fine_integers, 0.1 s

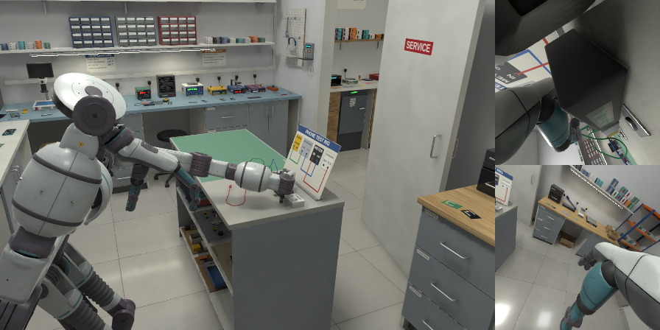R 386 -557 1402, 0 0 -100, 100 0 0, 119, tips 21 -14 152, 30 130 154, 6 130 155. L 894 558 975, -44 89 -8, -90 -44 2, 0, tips 21 -47 134, 28 -63 136, 9 -56 78. Base. Camera 488 -1377 1825, 11 92 -38, 99 -12 0
38624,-55718,140230,-22201,-22227,-58,11900,2127,-1356,15191,2995,12956,15361,573,13025,15452,89440,55771,97503,-16092,10250,15014,0,2062,-4718,13401,2786,-6313,13605,878,-5629,7810,0,0,0

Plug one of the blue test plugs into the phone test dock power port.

38655,-55682,140228,-22198,-22223,-56,11900,2125,-1353,15192,2996,12954,15362,572,13022,15453,89449,55752,97374,-16088,10263,15015,16,2583,-6078,12693,3083,-5062,12702,879,-5629,7825,2,7,-1
